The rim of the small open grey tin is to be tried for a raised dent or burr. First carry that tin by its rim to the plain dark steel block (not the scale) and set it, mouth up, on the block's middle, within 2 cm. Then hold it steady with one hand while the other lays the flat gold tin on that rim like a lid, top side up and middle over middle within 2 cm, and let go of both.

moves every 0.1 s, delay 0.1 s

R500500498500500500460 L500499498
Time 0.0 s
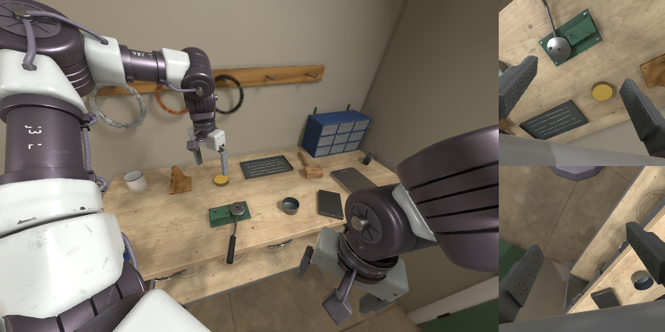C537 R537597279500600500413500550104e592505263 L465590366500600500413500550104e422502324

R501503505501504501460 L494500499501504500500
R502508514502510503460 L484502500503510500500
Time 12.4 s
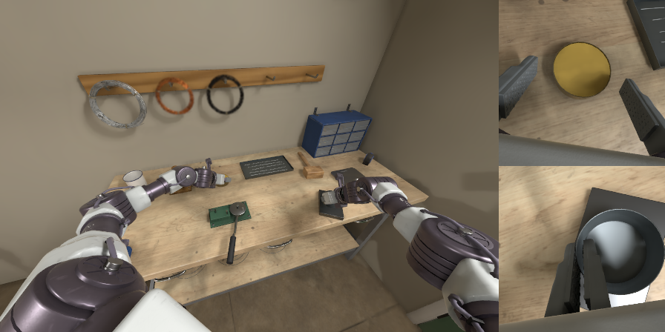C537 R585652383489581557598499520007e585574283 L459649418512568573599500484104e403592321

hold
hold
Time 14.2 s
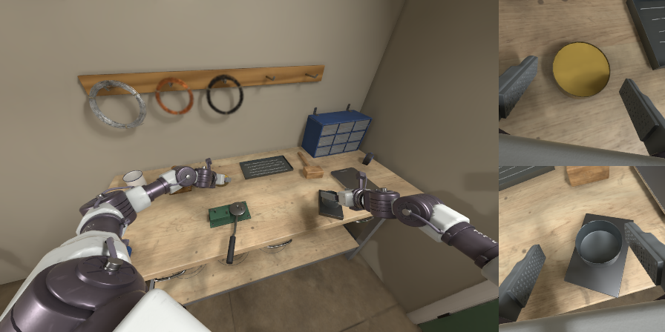C537 R591631373489557581599498514104e616577253 L459648418512568573599500484104e402592321

R511500481520502504500
R511506483519502503500
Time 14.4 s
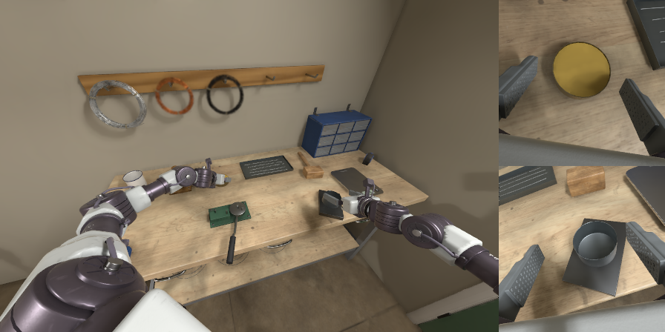C537 R592630370490549587599499512104e618580249 L459649418512568573599500484104e403592321

R508519491515502503500
R506530499511502502500
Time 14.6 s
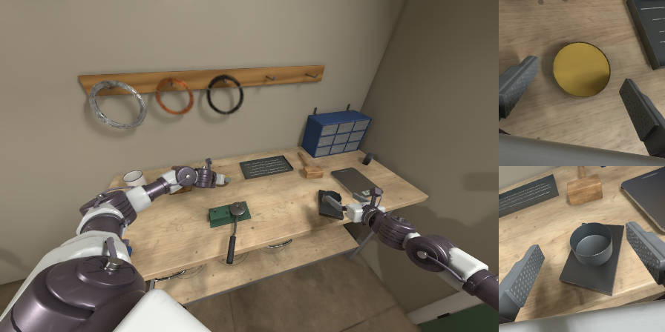C537 R595631367490535593599500511104e618589241 L459648418512568573599500484104e403592321

R502532506
R500526506503500500500
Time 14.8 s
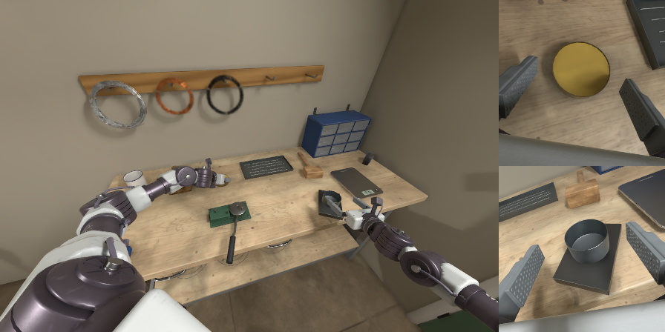C537 R595636367490530595600500510104e616593241 L459648418512568573599500484104e403592322

R499514504
hold
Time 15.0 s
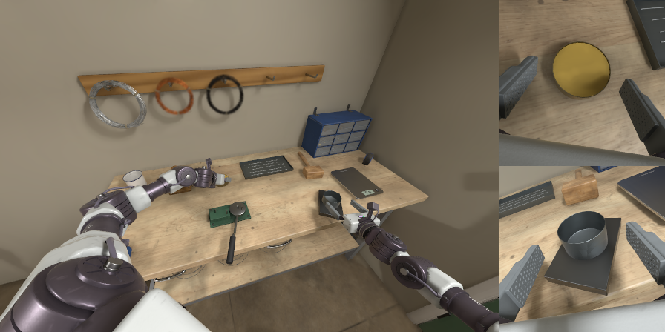C537 R596642369490528596600500510104e613596242 L459649418512568573599500484104e403592321

hold
hold
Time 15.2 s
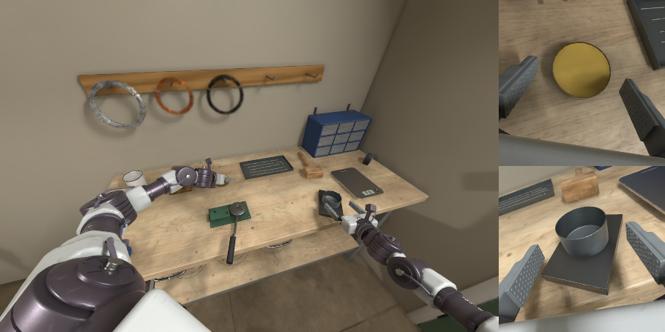C537 R595643369490528596599500510104e613598243 L459649418512568573599500484104e403592321

hold
R499505511 L502505505
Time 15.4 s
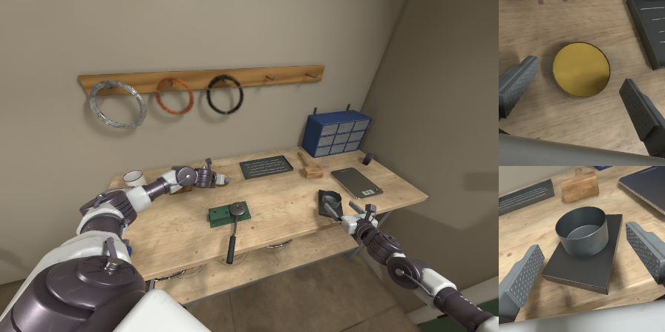C537 R595643369490528596600500510104e613598243 L459648418512568573599500484104e403592321

R497509523500501500500 L503511510
R496511529 L504514513
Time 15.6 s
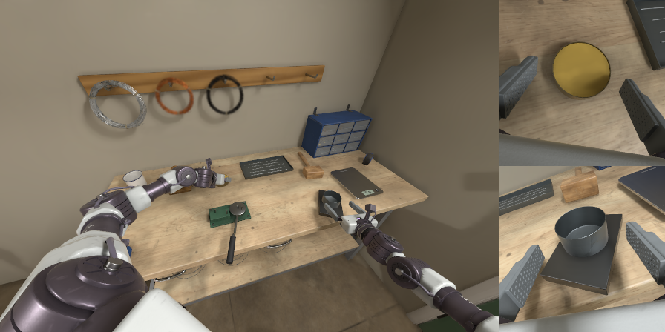C537 R595645372490527596600500510104e609599248 L459650420512568573599500484104e405594323

R497510526 L503512511
R497507519 L503507508
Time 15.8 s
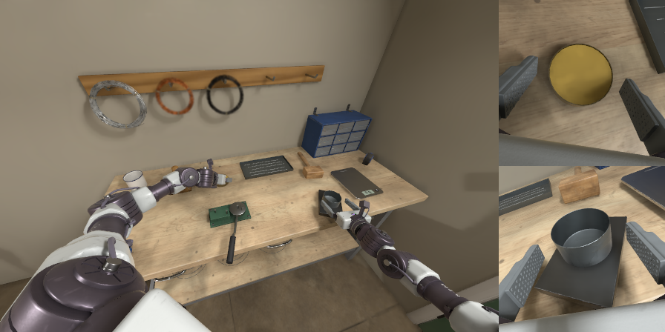C537 R594647378491528596600500509104e604600253 L460653422512568572599500484104e407595323

R498504513 L502505504501500501500
R500501506 L502502501
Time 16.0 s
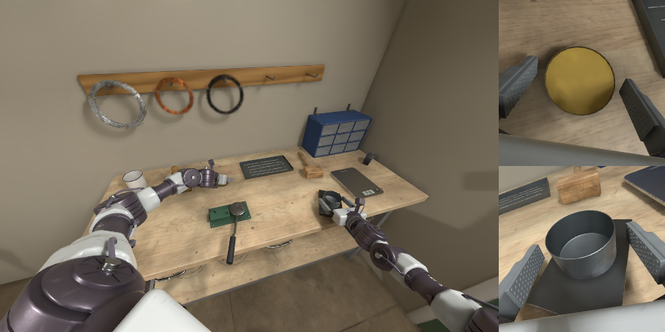C537 R594649381491528596600500509104e602600255 L460655423512568572599500484104e408595323

hold
L500498499
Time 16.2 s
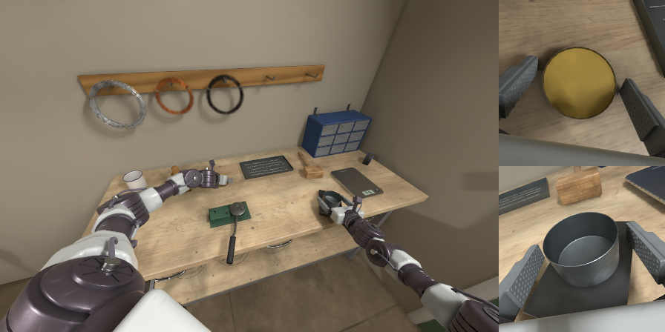C537 R594649383491528596600500509104e600601257 L461656424512568573599500483104e409596323

hold
hold
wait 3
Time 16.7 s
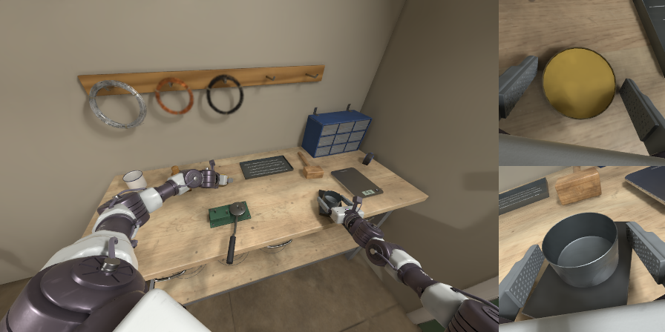C537 R594649383491528596600500509104e600601257 L460656424512567573599500484104e409596323

R499498498
hold
hold
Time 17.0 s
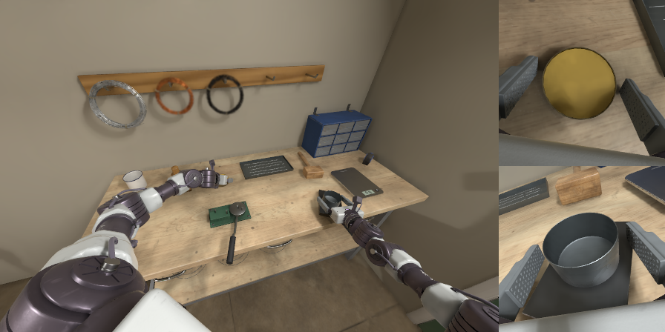C537 R594649383491528596600500509104e600601257 L460655424512567573599500484104e409596323

hold
R500499499500500500464 L500499499500500500466
hold
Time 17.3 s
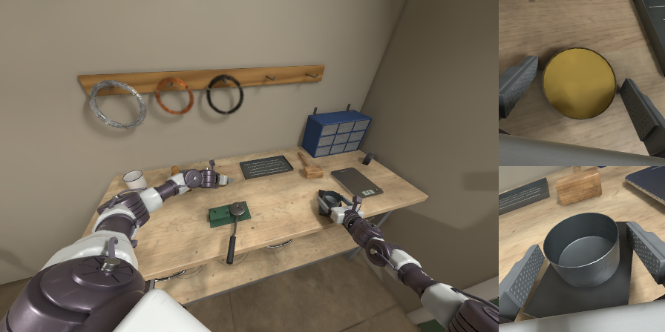C537 R594649383491528596600500509104e600601257 L460655424512567573599500484104e409596323

hold
hold
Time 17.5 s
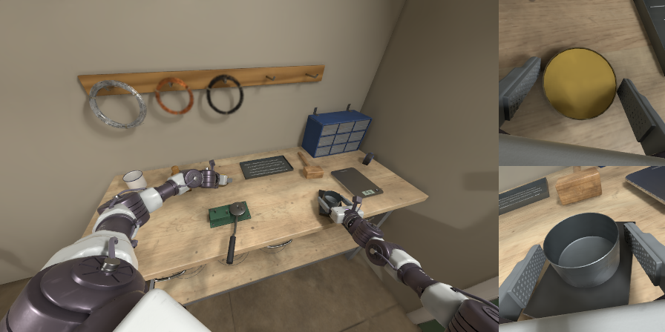C537 R594649383491528596600500509090e600601257 L460656424512568573599500484089e409596323

hold
hold
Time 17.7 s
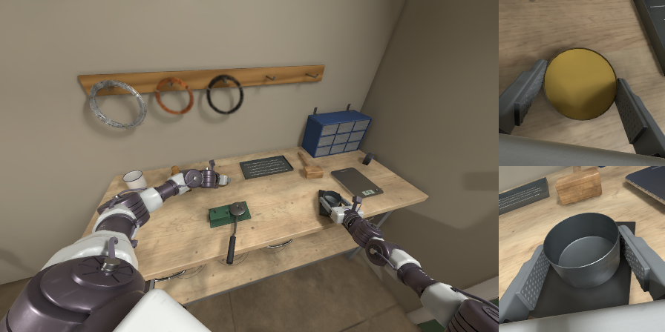C537 R594649383491528596600500509075e600601257 L460656424512568573599500484081e409596323

hold
hold
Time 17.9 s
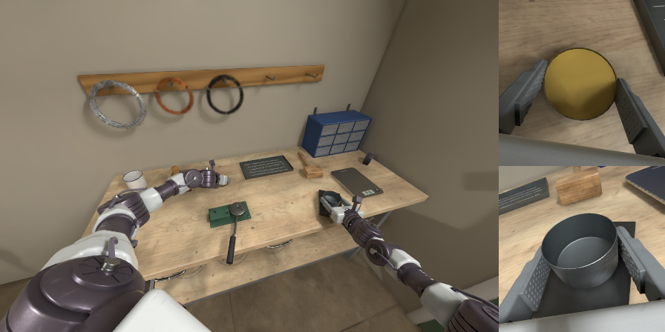C537 R594649383491528596600500509075e600601257 L460656424512568573599500484081e409596323

hold
R501499498500500500490
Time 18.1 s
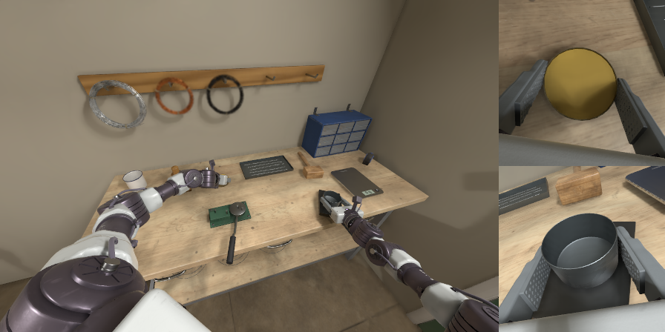C537 R594649383491528596600500509075e600601257 L460656424512568573599500484081e409596323

hold
hold
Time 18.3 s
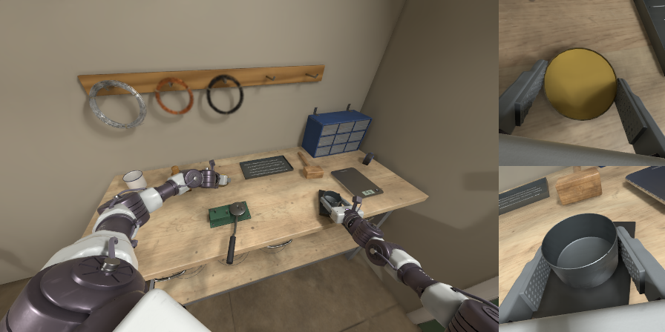C537 R594649383491528596600500509075e600601257 L460656424512568573599500484081e409596323

hold
hold
L500480499
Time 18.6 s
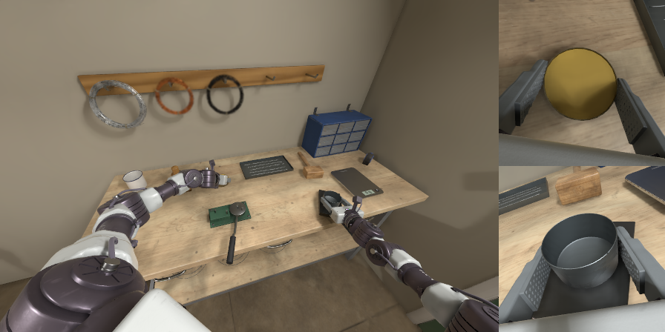C537 R594649383491528596600500509074e600601257 L460656424512568573599500484081e409596323

L501461498
L506447497500501500500
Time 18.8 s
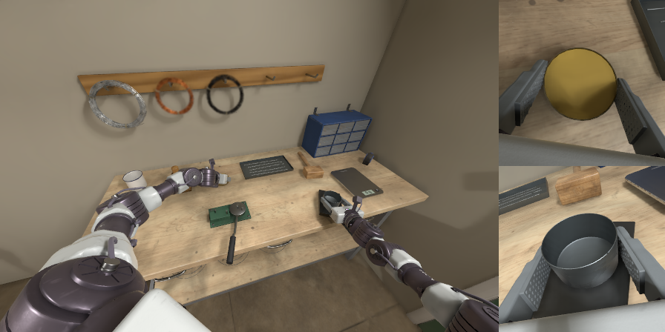C537 R594649383491528596600500509074e600601257 L460651424512567573599500484081e409595323

L514447494499502500500
L529454491498505501500
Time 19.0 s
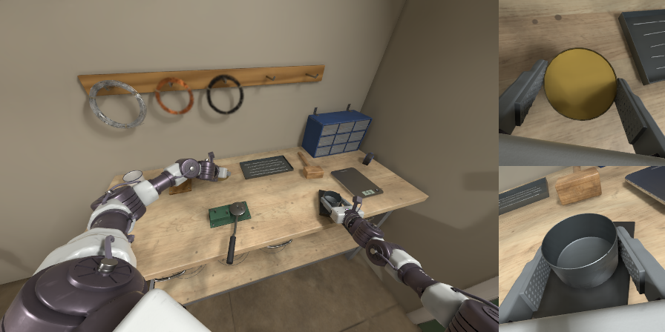C537 R594649383491528596600500509074e600601257 L462641424513568573598500483081e407592325

L542466487498508501500
L553480483497510501500
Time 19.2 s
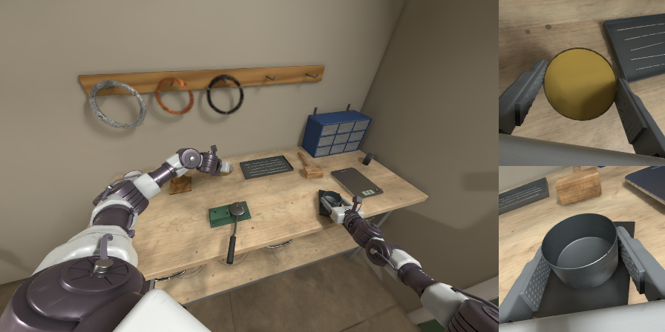C537 R594649383491528596600500509074e600601257 L471632421516569571597501477081e411588329

L557490481497510501500
L559496481498511501500
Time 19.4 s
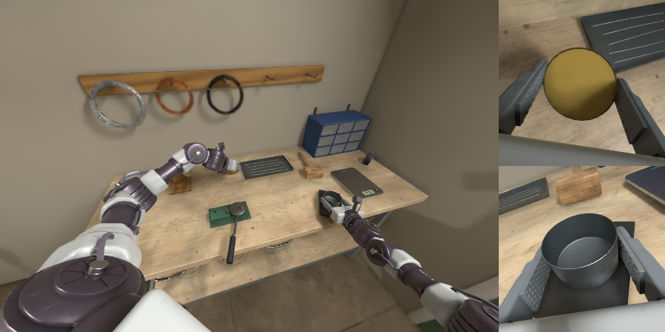C537 R594649383491528596600500509074e600601257 L482630418521571568595501470081e417589332

L559497481498511501500
L558498481498511501500
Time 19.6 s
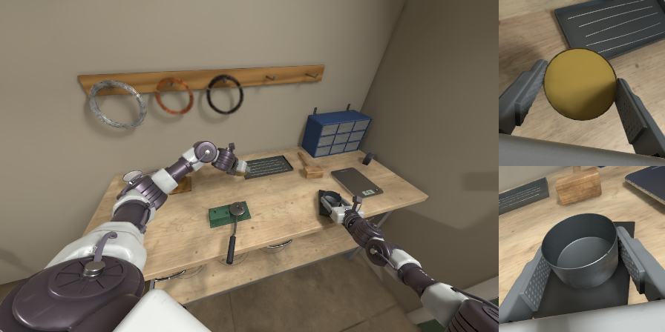C537 R594649383491528596600500509074e600601257 L493630414525572565593501463081e423590334

L559497481498511500500
L558498481499511500500
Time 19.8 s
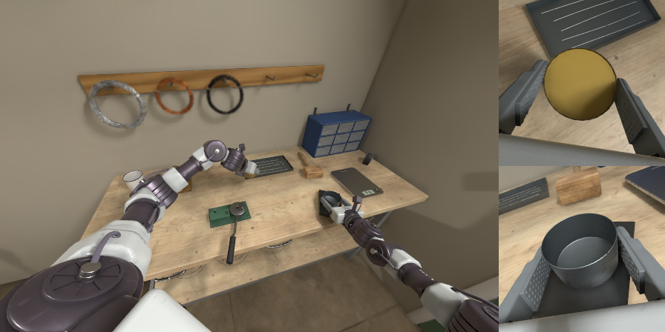C537 R594649383491528596600500509074e600601257 L502630411528572563591501458081e427590335

L558497481499511500500e539505507
L556497480499511500500e539505505
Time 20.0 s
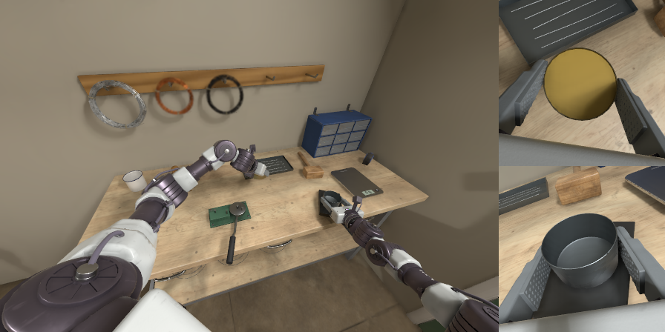C537 R594649383491528596600500509074e600601257 L514629408533573560587501451081e434591337

L557496480500511499500
L557497481500511499500
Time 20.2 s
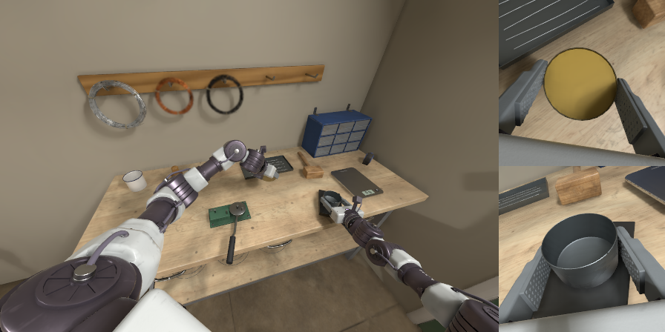C537 R594649383491528596600500509074e600601257 L528629403539573556582500443081e445592338

L557497481500511499500
L557497481501511499500
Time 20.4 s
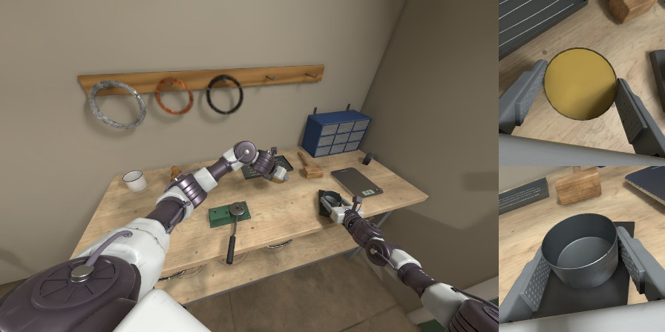C537 R594649383491528596600500509074e600601257 L539629399543573552577500437081e453592339

L557497480501511499500
L558497480501512498500
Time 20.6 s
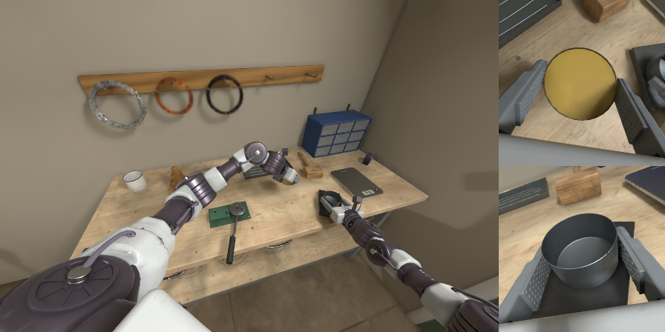C537 R593649383491528596600500509074e600601257 L548629396547573550574500432081e456592339

L557496481501511498500
L556497481502511498500
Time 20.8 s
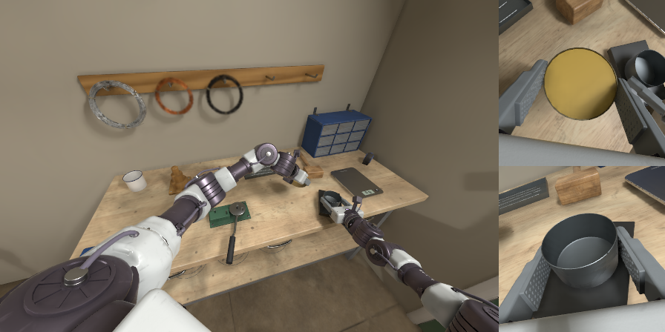C537 R593649383491528596600500509074e600601257 L560628393551572547568499427081e463591339

L557496481502511497500
L556498481502511497500
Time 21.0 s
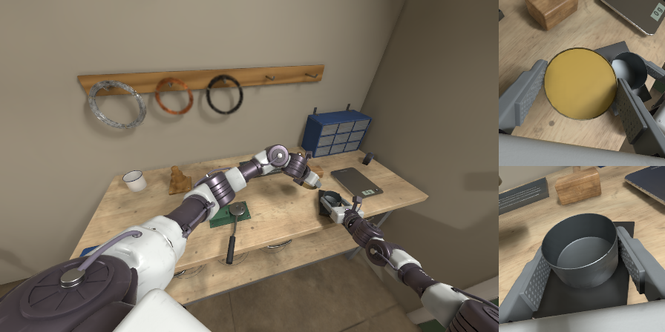C537 R593649383491528596600500509074e600601257 L574628388557571542560499420081e475589337

L555500481502510497500
L548508483503509498500
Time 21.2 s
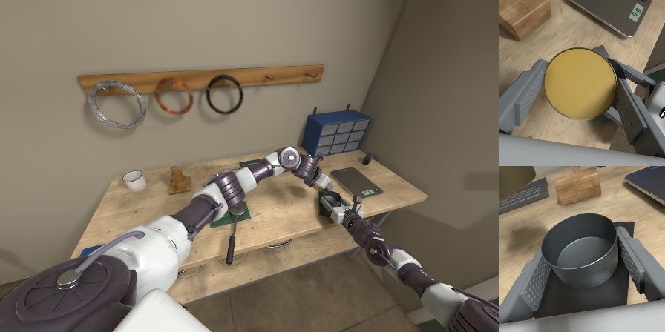C537 R593649383491528596600500509074e600601257 L583628385560570540556499417081e479588337

L539516486503507498500
L521522492502504498500e521507488
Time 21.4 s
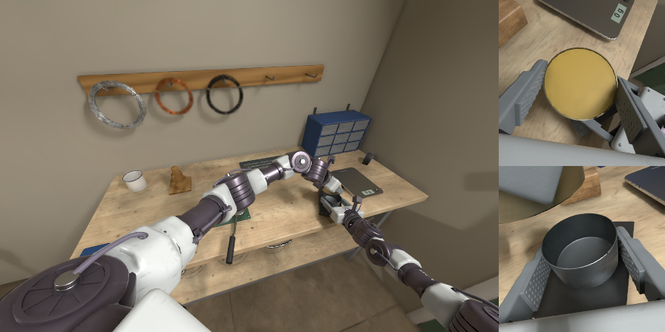C537 R593649383491528596600500509074e600601257 L592630382563568537551500414081e486586334

L507521497e511511490
L498514499
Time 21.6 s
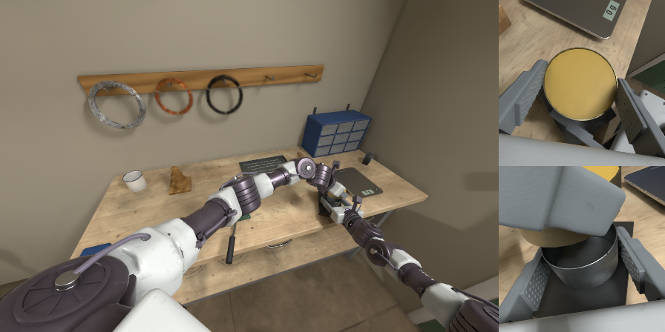C537 R593649383491528596600500509074e599601257 L596636381565567536549500413081e490589331

hold
L498499499500500500500
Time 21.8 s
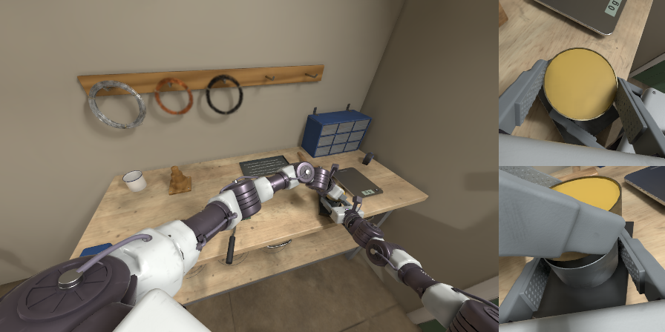C537 R593649383491528596600500509074e600601257 L596637381565567536549500413081e491590330

hold
hold
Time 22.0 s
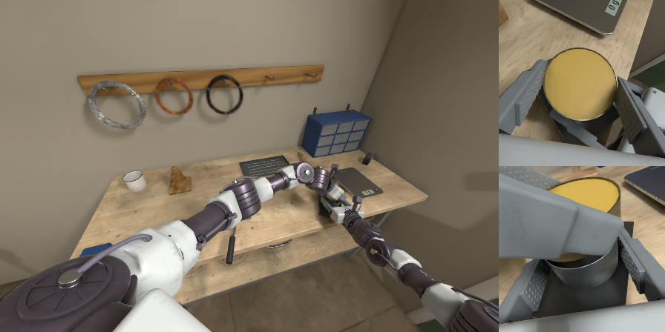C537 R593649383491528596600500509074e600601257 L596637381565567536549500413081e491590331

L498500499
L498502499
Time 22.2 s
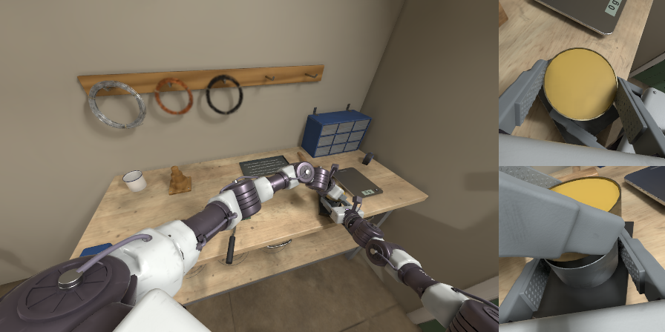C537 R593649383491528596600500509074e600601257 L596637381565567536549500413081e491590331

L497504499499500500500
L497504499
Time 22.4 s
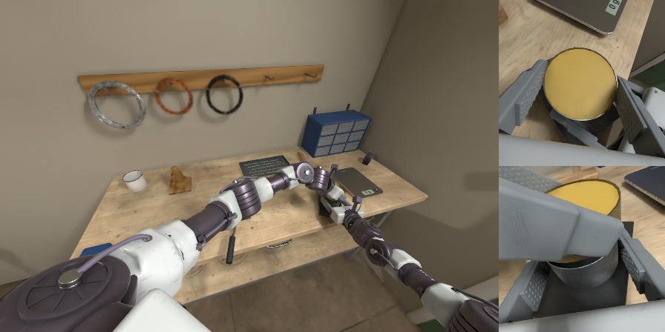C537 R593649383491528596600500509074e600601257 L596638381565567536549500413081e491590330

L498504499
L498504499
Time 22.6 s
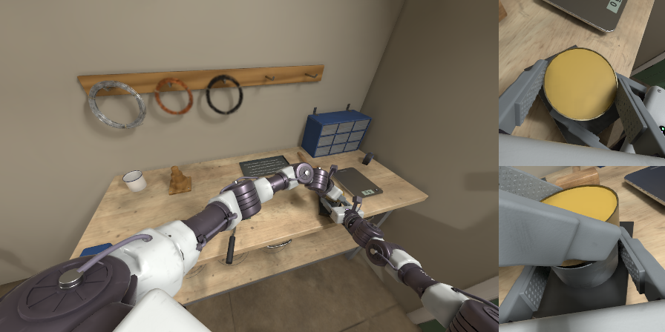C537 R593649383491528596600500509074e600601257 L596640381565568536549500413081e491590330

L499503498
L498503498
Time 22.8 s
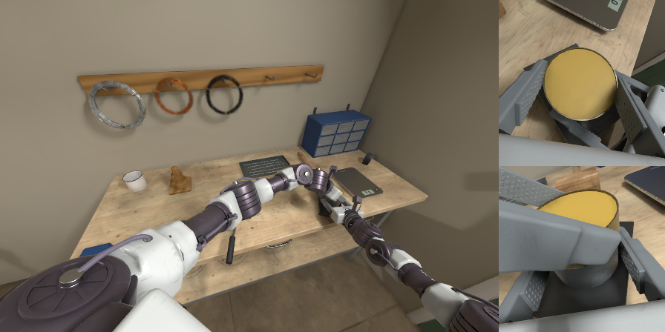C537 R593649383491528596600500509074e600601257 L596641381565567536549500413081e491591330

L498503498
L498498499
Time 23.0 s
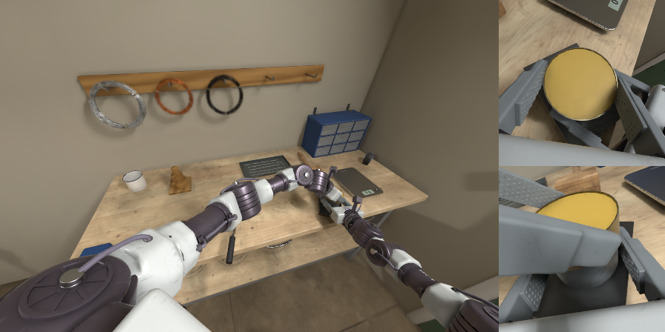C537 R593649383491528596600500509074e600601257 L596641381565567536549500413080e491591330

hold
hold
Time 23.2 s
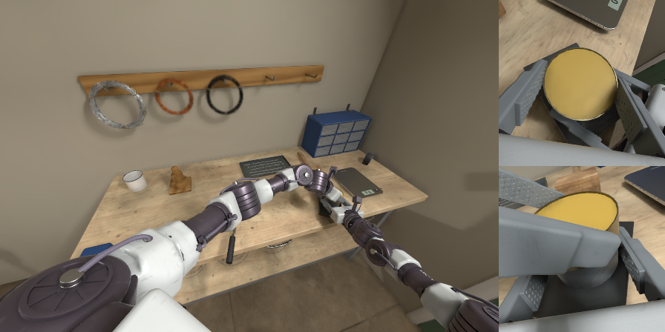C537 R593649383491528596600500509074e600601257 L596641381565567536549500413081e491591330

hold
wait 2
L499499498500500500515
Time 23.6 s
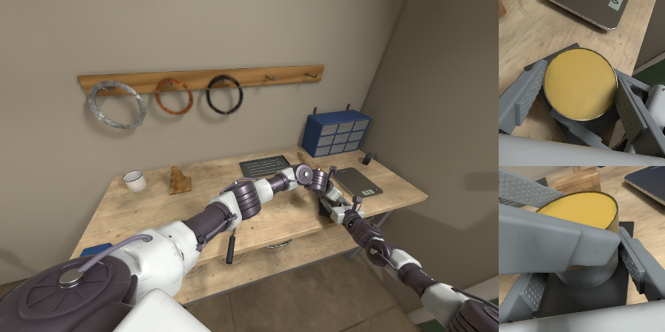C537 R593649383491528596600500509074e600601257 L596641381565568536549500413081e491591330

hold
hold
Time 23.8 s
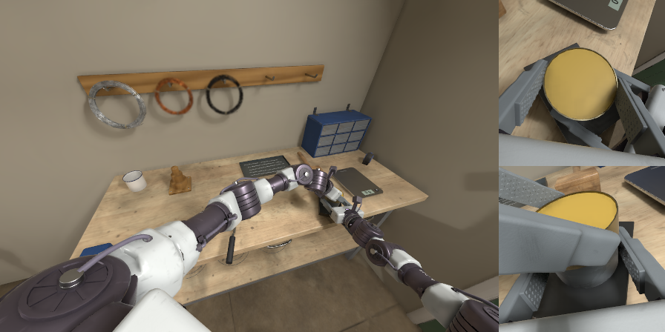C537 R593649383491528596600500509074e600601257 L596641381565568536549500413085e491591330

hold
hold
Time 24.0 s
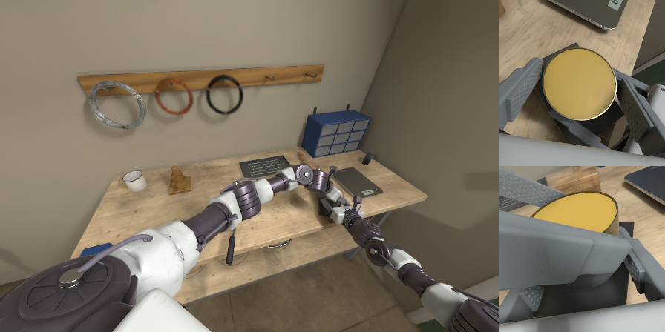C537 R593649383491528596600500509074e600601257 L596641381565568536549500413096e491591330

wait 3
L498499499
L497499499
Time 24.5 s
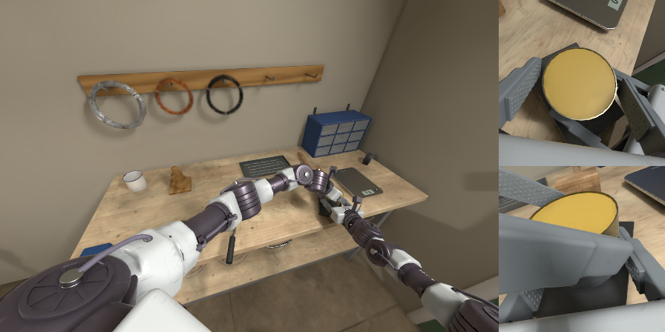C537 R593649383491528596600500509074e600601257 L596641381565568536549500413096e491591330

hold
hold
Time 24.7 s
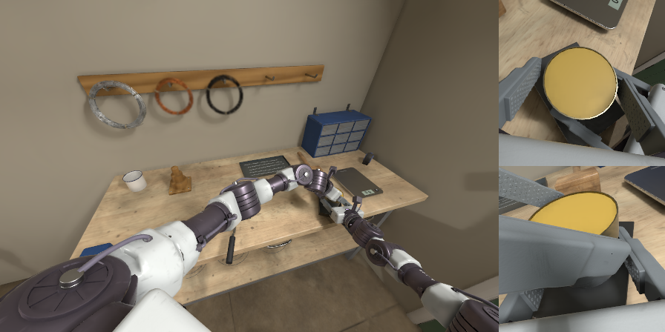C537 R593649383491528596600500509074e600601257 L595641381565568535549500413096e490591330

hold
R499498498500500500529 L496493497
L493487495
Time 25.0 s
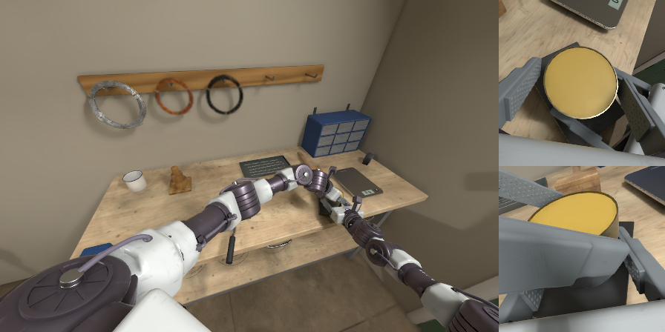C537 R593649383491528596600500509075e600601257 L595640381565568535548500413096e490591330

L489482494
R499498498 L486479493
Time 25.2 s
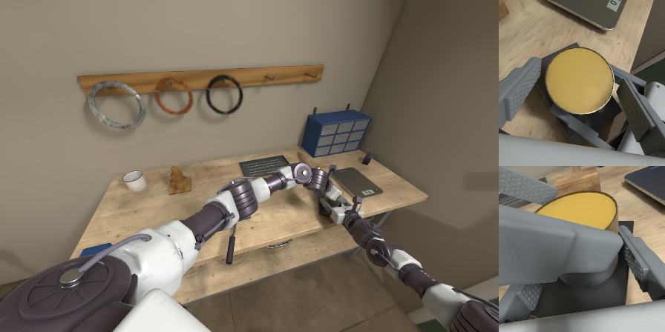C537 R593649383491528596600500509088e600601257 L593637380565568536549500413096e487591332

R500498497 L485475492
R500497495 L485473491
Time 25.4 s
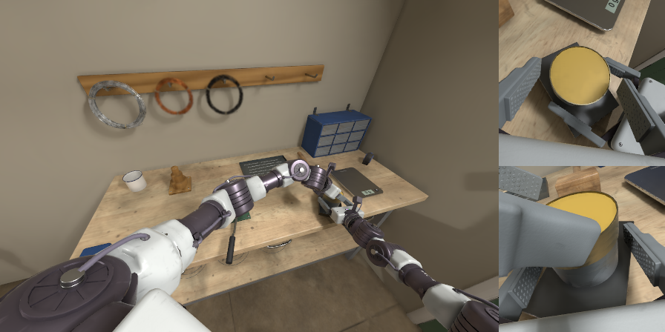C537 R593649383491528596600500509101e600601257 L591633379565567536549500413096e485591332

R501493484 L485474491
R502487471 L486475491
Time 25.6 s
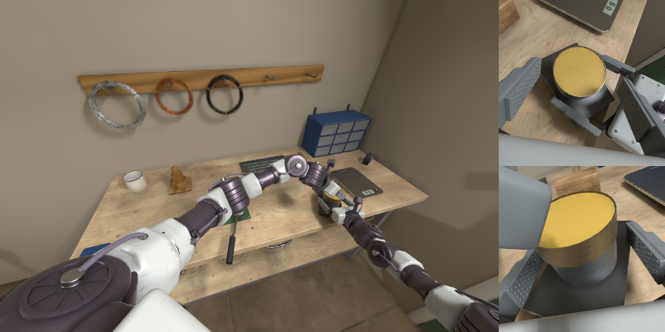C537 R594649382491528596600500509104e601600256 L588628377565567536549500413096e482591334

R504483458 L487478492
R504480454 L490480492
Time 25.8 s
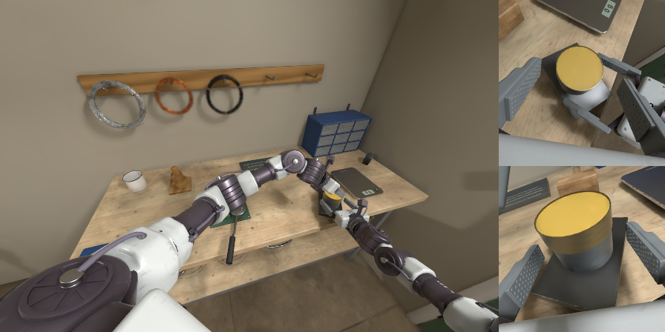C537 R594646375492528596600500509104e606599250 L585623375565567536549500413096e480590335

R503483458 L491484494
R502486467 L492486495
